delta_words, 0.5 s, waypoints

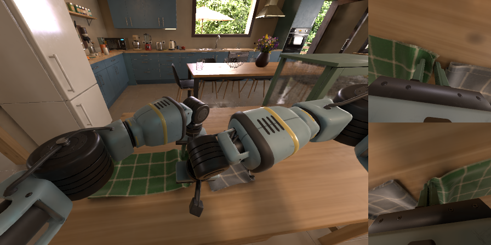R 21 398 231, -12 94 31, -99 -8 -12, 2. L 14 401 347, -10 99 -1, 99 10 12, 24. Base. Head -8 35. Camera 1215, 0 57 82, 100 0 0

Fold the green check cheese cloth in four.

R down 4 near 1 tipaway 0 open 2 L left 7 down 3 tipleft 2 close 10 B500500500 E500501
